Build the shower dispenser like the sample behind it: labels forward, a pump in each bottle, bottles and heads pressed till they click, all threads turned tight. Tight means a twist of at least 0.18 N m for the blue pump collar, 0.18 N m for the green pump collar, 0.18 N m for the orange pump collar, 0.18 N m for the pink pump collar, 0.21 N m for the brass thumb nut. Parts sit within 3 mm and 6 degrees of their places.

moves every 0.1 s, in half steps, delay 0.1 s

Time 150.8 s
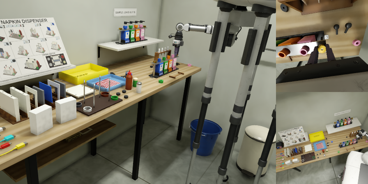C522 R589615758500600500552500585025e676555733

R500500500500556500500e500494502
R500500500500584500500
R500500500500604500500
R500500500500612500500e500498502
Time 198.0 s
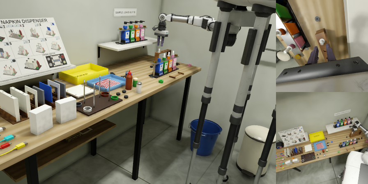C522 R555600772500600500426500567026e638542737

R496544497
R498544500
R500534500
R500524500
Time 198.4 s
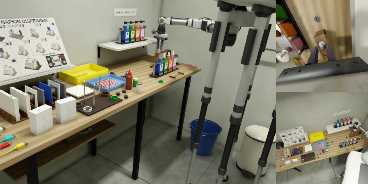C522 R554609772500600500426500567026e638548738

R500512500
hold
hold
R500500500500500500474
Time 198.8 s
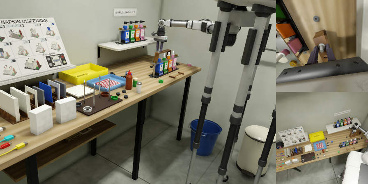C522 R554611772500600500426500567026e638548738

hold
hold
hold
hold
hold
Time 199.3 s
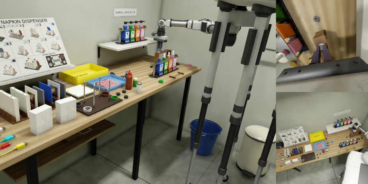C522 R554611772500600500426500567010e638548738

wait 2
R500478500e502484498
R500452500e498470498
R500420500e497456495
R500400500e495450493
R500386498e495448491
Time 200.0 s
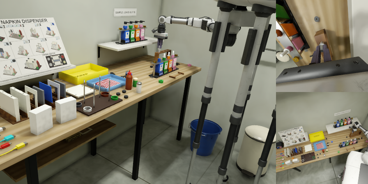C522 R554602772500600500426500567010e638543737

R500386498e491446489
R502386500e486444486
R501390496e486446484
R498414469e498458488
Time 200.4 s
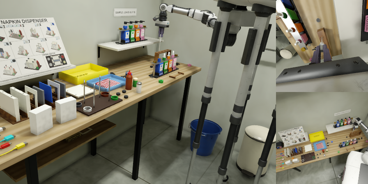C522 R554575772500600500426500567010e635529734

R495444437e511468491
R494480410e525482495
R492506396e527490498
R491520388e520496501
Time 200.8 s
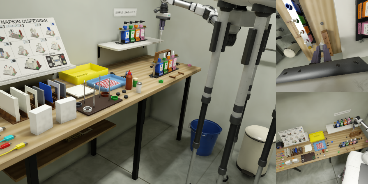C522 R553565761500600501426500567010e638524733

R492522386e514498500
R492520386e506498499
R492520386e496496497
R492520386e490494499
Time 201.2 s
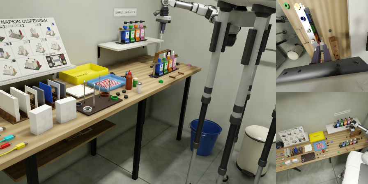C522 R551570734500600501426499567010e641523733

R491522388e482494498
R491520394e476496497
R491520404e473494494
R495522433
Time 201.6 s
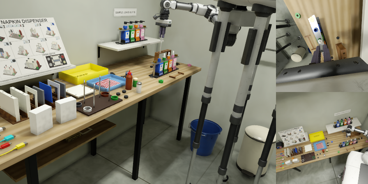C522 R549574711500600500426500567010e636521732

R497526465
R500518488
hold
R500500500
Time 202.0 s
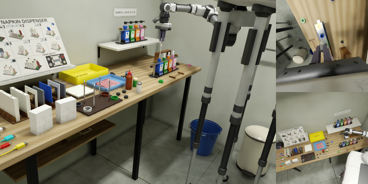C522 R549578704500600500426500567010e635522732

hold
hold
R498522502
R496546499500500498500
R496574499
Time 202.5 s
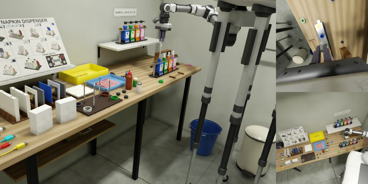C522 R549580704500600500426500567010e634523732

R498592502e492538511
R500588500e497534510
R500570500
R500552500
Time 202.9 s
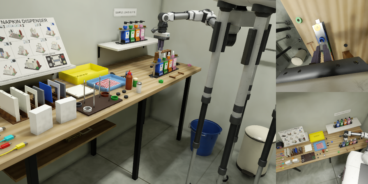C522 R548597704501600500426501567010e632530734

R500540500
R500534500
R500528500
R500516500
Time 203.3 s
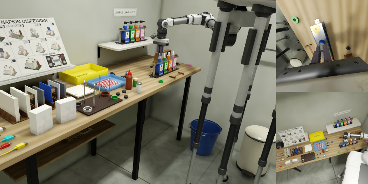C522 R548607704501600500426501567010e631536736

R500506500
hold
hold
R500500502500500500516
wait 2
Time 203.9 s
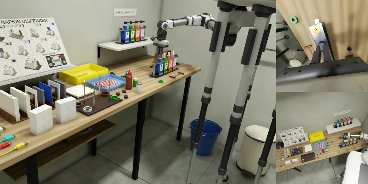C522 R548608704501600500426501567010e631537736

hold
hold
hold
hold
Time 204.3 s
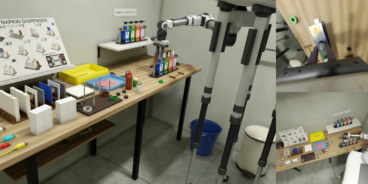C522 R548608704501600500426500567026e631537736

hold
R500478498500498500519
R501456496500494500500
R502450482500470500500e499474494
R502462468500442500500e495482495
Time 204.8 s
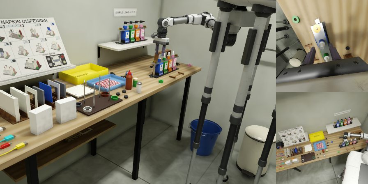C522 R548603703501600500423500564045e632535735

R502488460500426500500e486502498
R504514456500420500500e484520502
R504528456500418500500e483528504
R502530454500418500500e478526501
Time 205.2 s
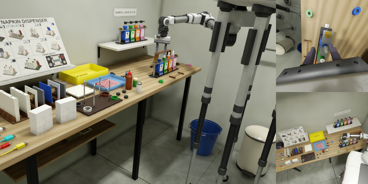C522 R549602694500600500400500507045e629536735

R502528454498418500500e474524498
R502530454498418500500e476524499
R504530456500418500500e476524499
R504530456500418500500e474520496
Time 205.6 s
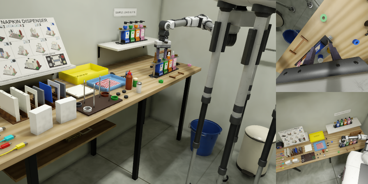C522 R549608685500600500410500456045e625540735

R502528456500418500500
R504530456500418500500
R504528456500420500500
R504528456500420500500e471514492
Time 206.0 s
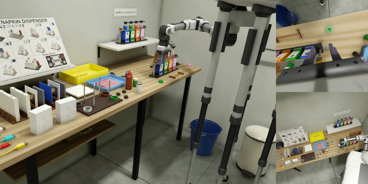C522 R550614676500600500451501413045e619545734

R502530456500418500500e467510489
R502536456498420500500e465518487
R502554460498428500500e469530490
R502568468500440500500e471536490
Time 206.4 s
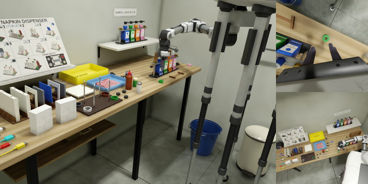C522 R551623665501600500513500401045e611550731

R503564480500464500500e479532493
R501546492500486500500
R500524498
R500508500500500502500
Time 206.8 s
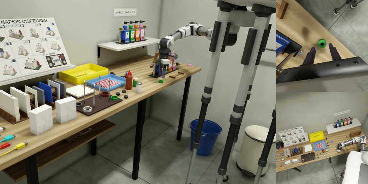C522 R551633663501600500529500404045e608555730

R500500500
R500498500500500500500
hold
hold
